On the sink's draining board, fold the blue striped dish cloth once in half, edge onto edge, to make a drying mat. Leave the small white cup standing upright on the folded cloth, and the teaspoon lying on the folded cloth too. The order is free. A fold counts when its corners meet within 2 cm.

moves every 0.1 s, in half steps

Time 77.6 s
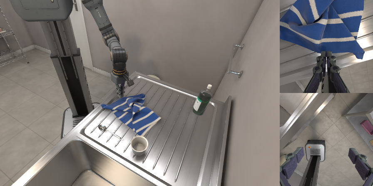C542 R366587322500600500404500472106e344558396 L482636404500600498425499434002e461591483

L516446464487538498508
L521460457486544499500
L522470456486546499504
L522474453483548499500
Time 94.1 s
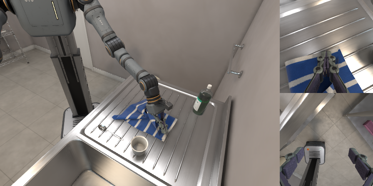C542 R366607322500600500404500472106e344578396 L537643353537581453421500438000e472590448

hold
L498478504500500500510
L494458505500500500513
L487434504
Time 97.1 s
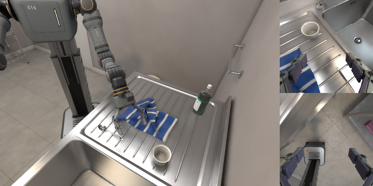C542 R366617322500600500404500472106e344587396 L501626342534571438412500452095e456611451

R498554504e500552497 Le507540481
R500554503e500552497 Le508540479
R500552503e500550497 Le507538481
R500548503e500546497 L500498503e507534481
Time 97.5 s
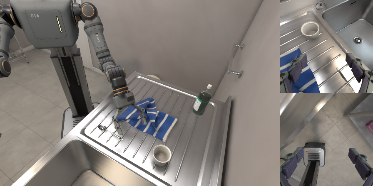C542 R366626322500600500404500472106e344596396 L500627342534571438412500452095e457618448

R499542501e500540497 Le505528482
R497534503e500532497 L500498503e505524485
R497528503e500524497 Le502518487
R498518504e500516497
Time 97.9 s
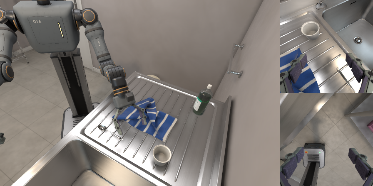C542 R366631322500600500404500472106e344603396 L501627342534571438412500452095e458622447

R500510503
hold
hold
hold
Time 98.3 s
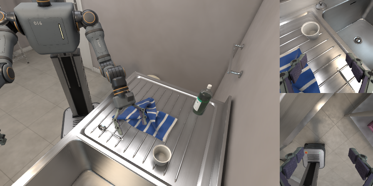C542 R366633322500600500404500472106e344604396 L501626342534571438412500452095e459623446

L517502495497498497500
L536504486493498495500
L556506479489496494500
L569506475486496494500
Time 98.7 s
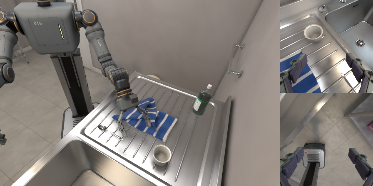C542 R366633322500600500404500472106e344604396 L506627339536568436413500451095e460622446

L574504474486496494500
L574504474488496492500
L565502477488496492500
L553502482489496494500
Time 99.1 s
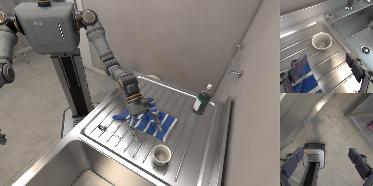C542 R366633322500600500404500472106e344604396 L518629335540562433414500449095e465619445

L533500489
hold
hold
hold
hold
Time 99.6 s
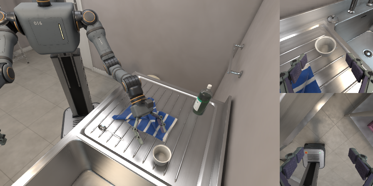C542 R366633322500600500404500472106e344604396 L521629334541560432414500449095e466617445

L508510488
L517520474500498500497
L525530459
L528532453
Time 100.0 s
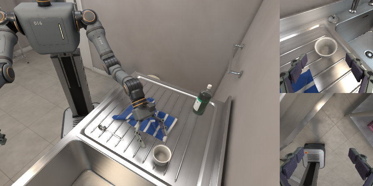C542 R366633322500600500404500472106e344604396 L523631330541561432415500448092e466614442

L525532456499500499500
L522528462499500499496
L520524469
L515520475
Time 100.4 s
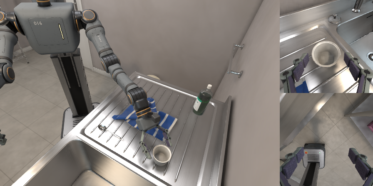C542 R366633322500600500404500472106e344604396 L528637323542560432415500448088e466606435

L508512485
hold
hold
L496498504500500500478
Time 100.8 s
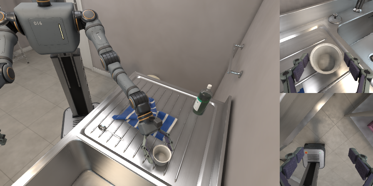C542 R366633322500600500404500472106e344604396 L529639321542560432415500448088e466601432

hold
hold
hold
hold
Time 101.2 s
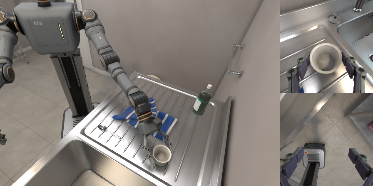C542 R366633322500600500404500472106e344604396 L529639321542560432415500448076e466601432

hold
L498496504
hold
hold
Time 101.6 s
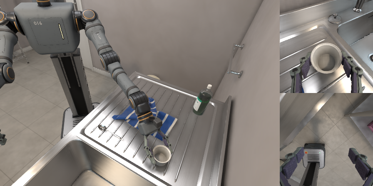C542 R366633322500600500404500472106e344604396 L529639321542560432415500448068e466601432

hold
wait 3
L495496507
hold
hold
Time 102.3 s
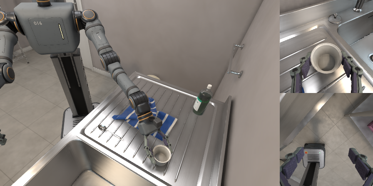C542 R366633322500600500404500472106e344604396 L529639321542560432415500448068e466601432

hold
hold
L494476508
L491456516500498500500
L496448541500492500500
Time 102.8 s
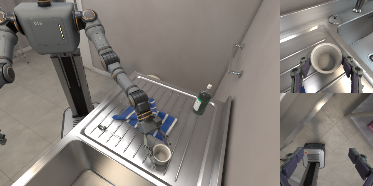C542 R366633322500600500404500472106e344604396 L529638321542560432415500448068e466603433

L505454568499484499500
L516468593499474499500
L524480608499470499500
L528488612500466500500
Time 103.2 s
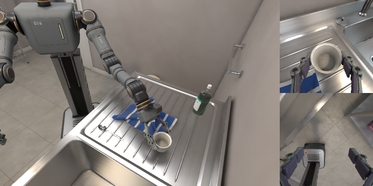C542 R366633322500600500404500472106e344604396 L530631333549560436421500439068e467614442

L529494613500466500500
L528500606500468500500
L523508595500472500500
L515520567
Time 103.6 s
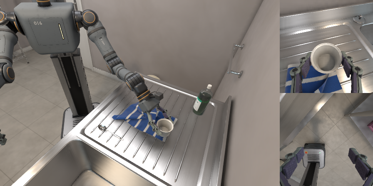C542 R366633322500600500404500472106e344604396 L535631350559560445432500427068e470621453

L506528540
L500524518
L500514508
L498504504500498500500
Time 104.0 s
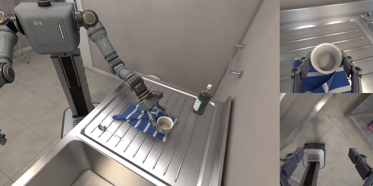C542 R366633322500600500404500472106e344604396 L536635355561560448435500424068e470623457

R497498503
hold
hold
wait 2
L497498500
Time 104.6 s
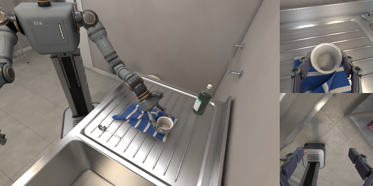C542 R366633322500600500404500472106e344604396 L536635355561560448436500423068e470623456

L499498499
hold
hold
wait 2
L494502505
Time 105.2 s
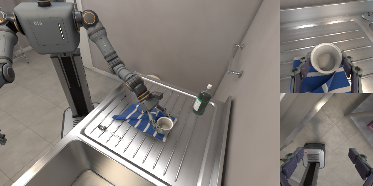C542 R366633322500600500404500472106e344604396 L536635354561560448436500423068e470623456

L491508508
L491514508501500499500
L493514507
L494510505
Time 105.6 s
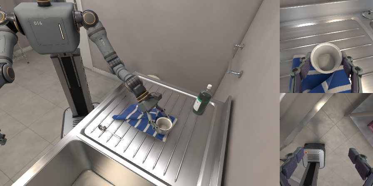C542 R366633322500600500404500472106e344604396 L535637355561560449436500423068e469624457

L496506504
hold
hold
hold
L499496501500500503511
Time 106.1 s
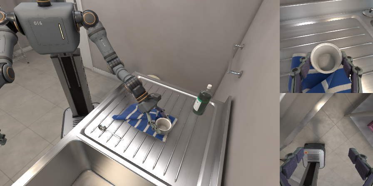C542 R366633322500600500404500472106e344604396 L534638355562560449436501423068e469625457

L499496501500498503520
hold
hold
L497498503500500500500
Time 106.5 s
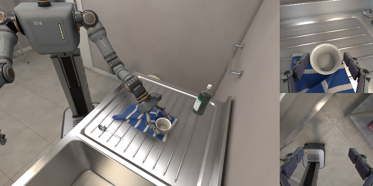C542 R366633322500600500404500472106e344604396 L534638355561561449436500423088e469624457

hold
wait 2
L498496504
L495492507
L488482511
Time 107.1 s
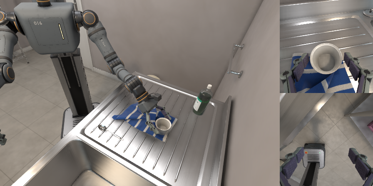C542 R366633322500600500404500472106e344604396 L534638355561561449436500423088e469625457

L481470517
L473456521
L469448525
L466442528
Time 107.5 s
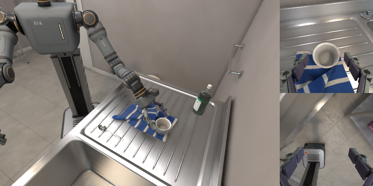C542 R366633322500600500404500472106e344604396 L531633358561561449436500423088e469625459

L466442528
L470446527
L475456523
L482470516
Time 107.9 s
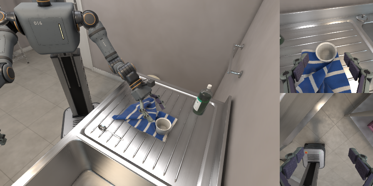C542 R366633322500600500404500472106e344604396 L527625362561560449436500423088e470626461

hold
hold
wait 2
L499498501
R497494503
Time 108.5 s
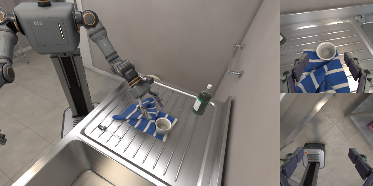C542 R366633322500600500404500472106e344604396 L525623363561561449436500423088e470626462

R497486503e501486499 Le494492500
R497478503e501476499 Le494486503
R500470503e501468499 Le491480505
R498466504e501462499 Le490476507
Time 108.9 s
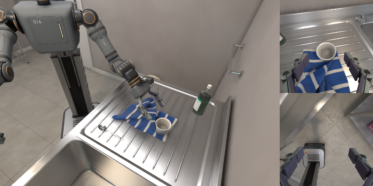C542 R366631322500600500404500472106e344602396 L525623363561561449436500423088e470624462

R500460503e501456499 Le488470508
R499454501e500450497 L499500501e487466509
R499448501e500444497 Le485462511
R497444503e500442497 Le485460511
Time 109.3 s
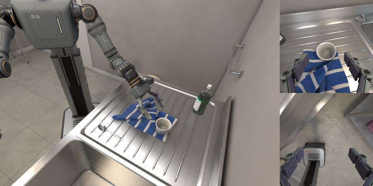C542 R366624322500600500404500472106e345595396 L525623363561561449436500423088e468619464

R497440503e500440497 L497498503e484458509
R497440503e500438497 Le485456508
R497438503e500438497 Le485454508
R499438501e500436497 Le484454506
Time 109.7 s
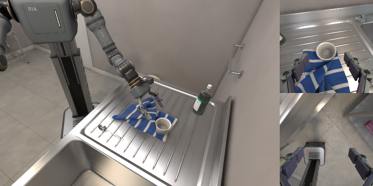C542 R366615322500600500404500472106e344586396 L525623363561561449436500423088e466613466

R499440501e500438497 Le486454505
R500444503e501440499 Le484454503
R498446504e501442499 Le486452502
R498450504e500444500 L497496503e486454502
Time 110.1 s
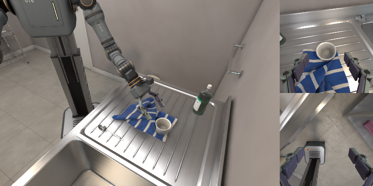C542 R366606322500600500404500472106e345578395 L525623363561561449436500423088e464606467

R497456503e500450500 Le489458499
R497464503e500458497 Le490466498
R497470503e500466497 Le492474497
R499478501e500474497 L499496501
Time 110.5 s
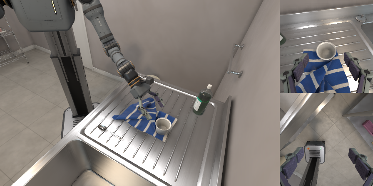C542 R366600322500600500404500472106e344571396 L525623363561561449436500423088e463600468

R499484501e500480497
hold
hold
hold
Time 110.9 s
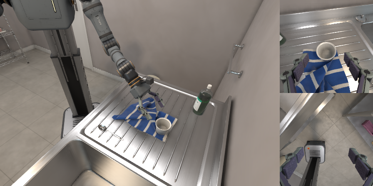C542 R366599322500600500404500472106e344569396 L525623363561561449436500423088e462598468

hold
L488496514505502506493
L477498526514506512478
L464500541520510519500
L456500550527512524469
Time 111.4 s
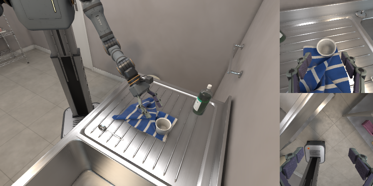C542 R366599322500600500404500472106e344569396 L523623366557566451435500424070e463598470

L452500557531514529500
L446502559534514532479
L446502562535516533500
L443502562535516533475
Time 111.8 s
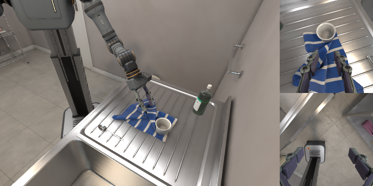C542 R366598322500600500404500472106e344569396 L515624374542581460429502430035e467597473

L444500564535516533500
L444500564535516533481
L447500561534514532500
L452498554531514529485
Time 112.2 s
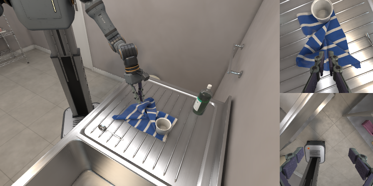C542 R366598322500600500404500472106e344569396 L507625384524593473423501436009e471595475

L459498547527512524500
L465498539523510520500
L476498527515506514500
L486498518
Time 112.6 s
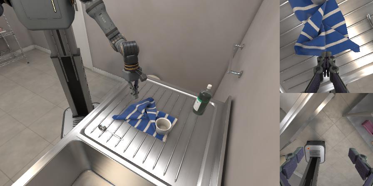C542 R366598322500600500404500472106e344569396 L501625390512598484419500441000e473594474

hold
L497496505501500501500
hold
L499496501
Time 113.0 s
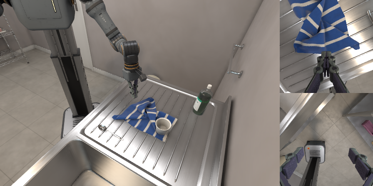C542 R366598322500600500404500472106e344569396 L500625391510598485419500441000e473594474

L497500500501498501500
L493516498505494503500
L487534498510488508500
L485552498512484511500
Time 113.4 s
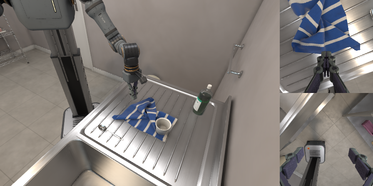C542 R366598322500600500404500472106e344569396 L500627391509599488421500439000e472594472

L480562496515480514500
L479566497515478514500
L479564497515480514500
L483558499512486511500
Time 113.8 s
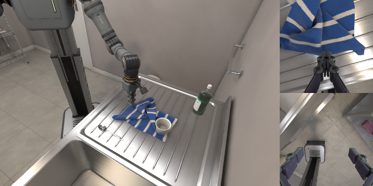C542 R366598322500600500404500472106e344569396 L497638390501600498429500430000e467595467

L489546499508490506500
L494530503
hold
hold
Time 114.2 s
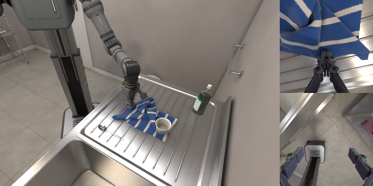C542 R366598322500600500404500472106e344569396 L496644390500600501431500428000e465595464

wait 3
L499498501
L499500501
hold
L497502503
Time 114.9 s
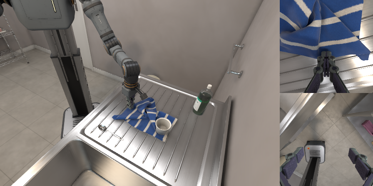C542 R366598322500600500404500472106e344569396 L496644389500600501431500428000e465596464

L492500512
L485500525
L480500534
L475502538
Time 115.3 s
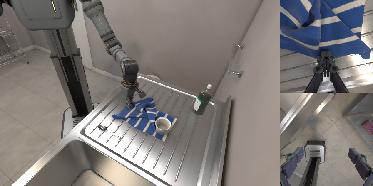C542 R366598322500600500404500472106e344569396 L494644393500600500431500428000e465597467

L475502538
L478502536
L483502526
hold
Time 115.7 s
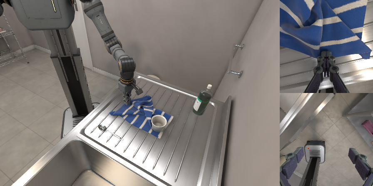C542 R366598322500600500404500472106e344569396 L491644397500600500431500428000e465599473

hold
L498502504
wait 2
L500488503
L500478503500500500520
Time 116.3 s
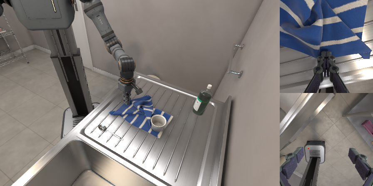C542 R366598322500600500404500472106e344569396 L491644398500600501431500428000e465599474

L503470506
L505468506500500500540
hold
hold
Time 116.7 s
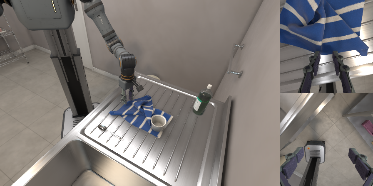C542 R366598322500600500404500472106e344569396 L492639398500600501431500428039e467598474

L500494503
hold
L499502501
L499508501
L499516501
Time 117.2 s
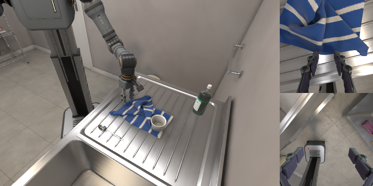C542 R366598322500600500404500472106e344569396 L492640398500600501431500428040e467598474

L497522503
L497522503
L497518503
L499510501
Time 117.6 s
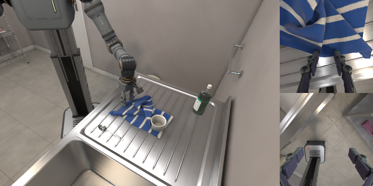C542 R366598322500600500404500472106e344569396 L492643398500600501431500428040e466598474

hold
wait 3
L499504501
hold
hold
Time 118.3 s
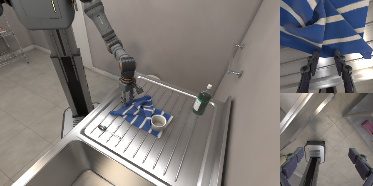C542 R366598322500600500404500472106e344569396 L492644398500600500431500428040e466598474

L500504503500500500490
L500504503500500500490
L500504503500500500490
hold
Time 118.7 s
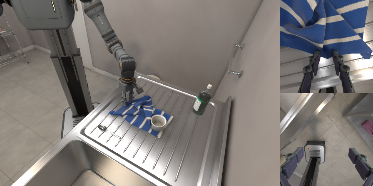C542 R366598322500600500404500472106e344569396 L492643398500600500431500428030e466598474

hold
hold
L498504504500500500497
hold
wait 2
